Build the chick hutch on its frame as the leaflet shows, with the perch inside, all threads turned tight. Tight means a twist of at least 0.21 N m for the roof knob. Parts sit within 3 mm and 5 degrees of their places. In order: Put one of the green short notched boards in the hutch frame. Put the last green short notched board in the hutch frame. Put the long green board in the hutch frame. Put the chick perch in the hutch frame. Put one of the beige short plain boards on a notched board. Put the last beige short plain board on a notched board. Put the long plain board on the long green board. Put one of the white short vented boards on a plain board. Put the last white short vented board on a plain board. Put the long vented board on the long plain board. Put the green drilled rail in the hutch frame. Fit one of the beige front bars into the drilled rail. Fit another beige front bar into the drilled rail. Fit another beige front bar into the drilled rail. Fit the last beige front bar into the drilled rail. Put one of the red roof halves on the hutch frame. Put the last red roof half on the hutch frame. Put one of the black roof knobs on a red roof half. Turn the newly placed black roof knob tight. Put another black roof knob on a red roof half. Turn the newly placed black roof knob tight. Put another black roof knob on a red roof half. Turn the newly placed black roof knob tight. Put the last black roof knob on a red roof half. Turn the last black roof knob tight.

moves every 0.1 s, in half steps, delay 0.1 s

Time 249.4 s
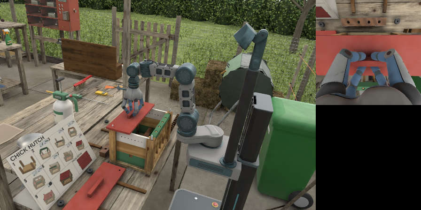C527 R477675558501600498591500542026t500477656i524500656m500522657r478500657e545602539

Ri464496477m501466477r538496473
R500500500i464496477m501466477r538496472
Ri464496477m501466477r538496472
Ri464496477m501466477r538496472
R500502500t500515493i475497487m501476486r527497484
Rt500504498i494499497m500494497r507499497
R500502500500498500500t500498500i502500500m500501500r499500500
Rt500496500i503500500m500503500r497500500
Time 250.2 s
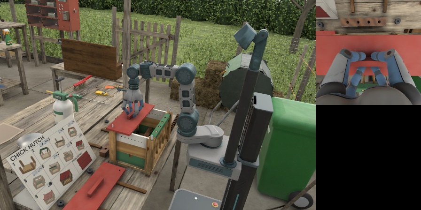C527 R477676558500600498591500542027t500476656i524500657m500523657r477500657e545602539

Rt500493500i506500500m500508500r492500500
Rt500490501i510500501m500512500r488500500
Ri511500501m500512500
Rt500497501i511500501m500510500r495500500
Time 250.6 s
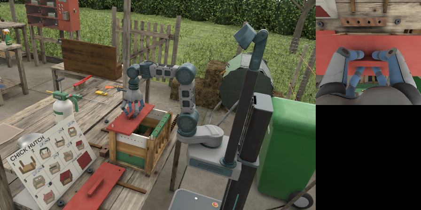C527 R477676558500600498590500543042t500468657i529500656m500529657r470500658e545602539

R500494500i510500501m500503500r499500500
R497472499i507500501
R497452493498494501500t500503499i496500499m500496499r506500498
R492452477499474503500t500500499i499500500m500500501r501500500
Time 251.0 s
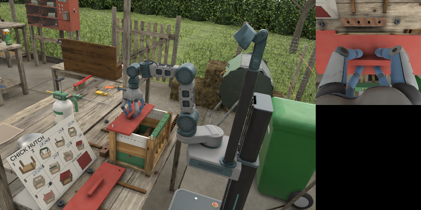C527 R477673558500600498590500543053t500465658i540500657m500537657r465500658e545602539

R485460461502452504500t500499500i496500500m500498500
R477472443502438504500t500503499i496500499m500496499r504500499
R472480432500434504500t500509498i488500497m500487496r513500496
R467488421501434506500t500499501i500500501m500500501r498500501
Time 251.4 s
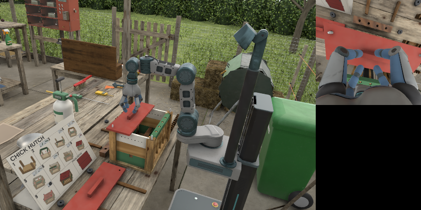C527 R473664550498600499572502569049t500466657i536500657m500535657r467500657e545602538

R464494413501434506500i502500502r494500502
R465498411502434505500i504500502m500506502r492500502
R465502417502434505500t500498500
R467502421503434507500
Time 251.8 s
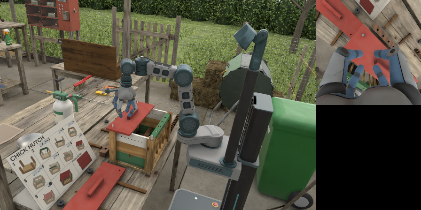C527 R466662532495600498530503595048t500466658i534500658m500533657r467500658e540603534

R467502421503434507500
R470504422503434507500
R468506422502432505500
R469512424502432505500
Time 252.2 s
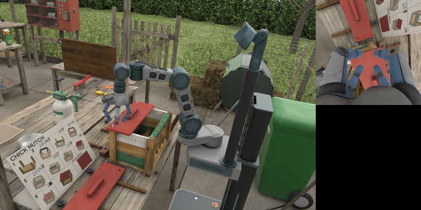C527 R459663514492600498480501598050t500465657i534500658m500535657r466500658e535605527

R470520428502434505500
R472530432504434505500
R473536435506432504500
R474546437506432504500
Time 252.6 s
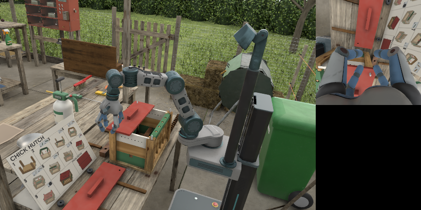C527 R452667498490599496435497576050t500465657i534500658m500535657r466500658e527609521

R475552439505434506500
R474556442505434506500
R475556443505434506500
R476558441506434508500
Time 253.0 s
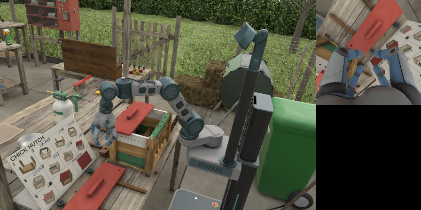C527 R446678485489599495406492534050t500465657i534500658m500535657r466500658e520615513

R477558443504432509500
R478558442506432508500
R476554447506438508500
R482544455505450506500
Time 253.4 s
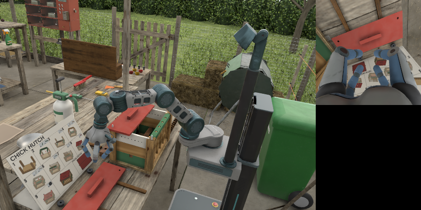C527 R441691472487599494402486483050t500465657i534500658m500535657r466500658e515622507

R489530470502466505500
R494514487501484502500
hold
hold
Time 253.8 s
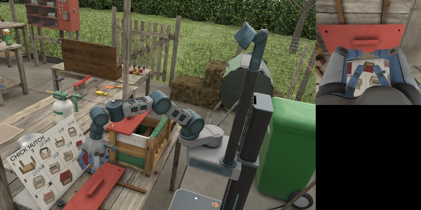C527 R438698465486599493411484457050t500465657i534500658m500535657r466500658e511628503

hold
hold
R504516498501500497500
R509538496504500494500
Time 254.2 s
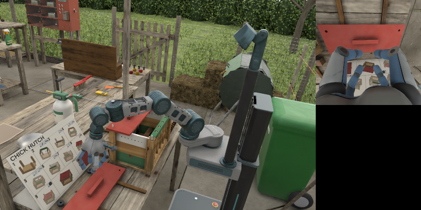C527 R438698465486599493411484458050t500465657i534500658m500535657r466500658e511629503

R514564492506500489500
R516580491507500486500
R513580494506500489500
R509570496503500492500
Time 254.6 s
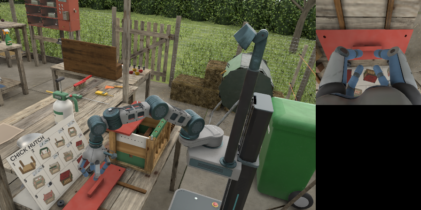C527 R441710464493600497410492457050t500465657i534500658m500535657r466500658e508635500

R505560498
R503556501
R501546502
R498532501
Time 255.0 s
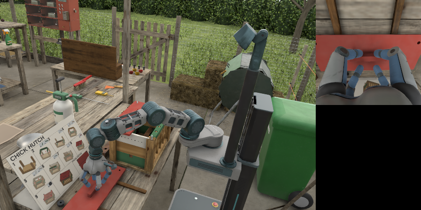C527 R442725463497600498410496457050t500465657i534500658m500535657r466500658e506641498

R498518501
hold
hold
hold
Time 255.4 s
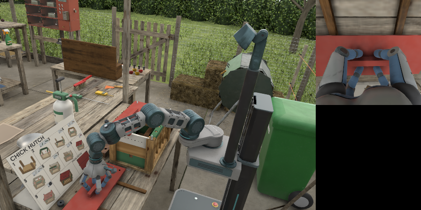C527 R442729463497600498410496457050t500465657i534500658m500535657r466500658e505643498

Rt500506500i494500500m500494500r506500500
Rt500512500i488500500m500488500r512500500
Rt500512500i487500500m500488500r512500500
Rt500503499i498500499m500497499r502500499
Rt500506496i489500494m500489494r512500494
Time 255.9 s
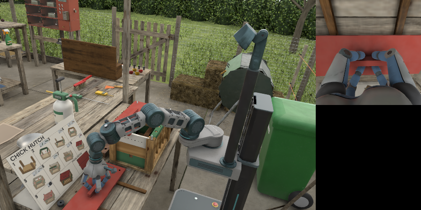C527 R442729463497600498410496457032t500475658i525500658m500526658r474500658e505643498

Rt500516491i474500485m500475486r526500485
Rt500524486i463500476m500464477r537500476
Ri465500477r535500477
R500492500t500522488i466500478r534500478
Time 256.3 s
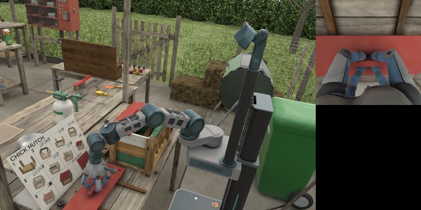C527 R442730463497600498410496457027t500477655i523500656m500523656r477500656e505643498

R502472499
R502442499499500503500
R503406501496500506500
R501384502495500509500e533436510
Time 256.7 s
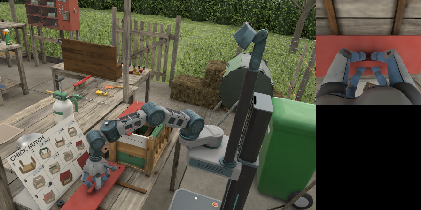C527 R442724463496600498410495457027t500477655i523500656m500523656r477500656e506640498

R501374502494500511500
R504372498492500512500
R503372503491500515500
R502372505492500517500
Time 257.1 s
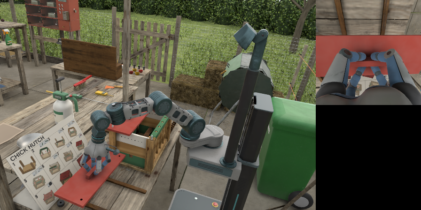C527 R442698463488599493411486457027t500477655i523500656m500523656r477500656e514626501

R503372503493500514500
R507376506494498511500
R521388528
R543404553
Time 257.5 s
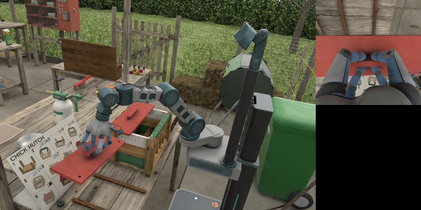C527 R443670464477596487413474458027t500477655i523500656m500523656r477500656e521617506

R562438575503500497500
R573472590505500491500
R578492597508500488500
R580498600510500487500
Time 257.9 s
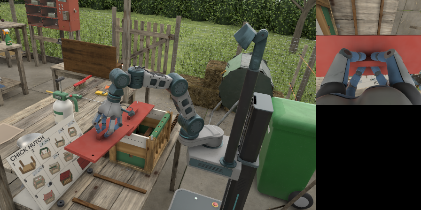C527 R455656478479597489413476457027t500477655i523500656m500523656r477500656e532607517

R581498598507500486500
R581498598505500487500
R580500602506500489500e573488542
R581502600e581494534
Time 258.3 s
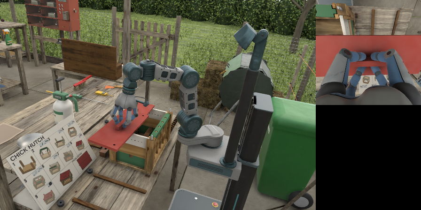C527 R472656500487599493411485457027t500477655i523500656m500523656r477500656e547601529

R582502595505500496500t500521489e583502540
R580502600e583508540
R580510600e583514533
R580518596504500498500e579520526
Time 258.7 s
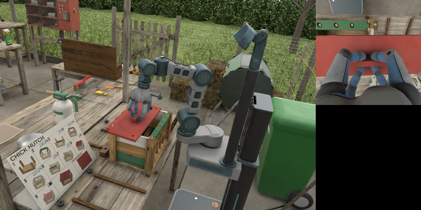C527 R489656521489599496411488456027t500477655i523500656m500523656r477500656e566601538

R576528593504500494500e569524517
R571536587503500492500e553522507
R553538566501500488500
R533534540501500488500
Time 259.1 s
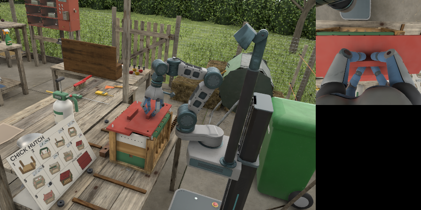C527 R506662541491600497411491456027t500477655i523500656m500523656r477500656e582606542

R515520519500500491500
hold
hold
R500498500502500499500
